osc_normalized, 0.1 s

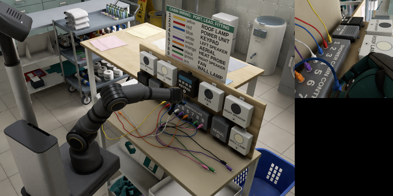R 555 -207 199, 60 -32 -73, 47 88 0, 2, tips 12 29 104, 14 49 105, 6 38 53. Base. Camera -546 -762 1054, 68 48 -56, 57 -82 -1

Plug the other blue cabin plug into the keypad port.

[0.075, 0.053, 0.006, -0.001, 0.000, 0.113, 1.00, 0.000, 0.000, 0.000, 0.000, 0.000, 0.000, 0.000, 0.000, 0.000, 0.000, 0.000, 0.000]
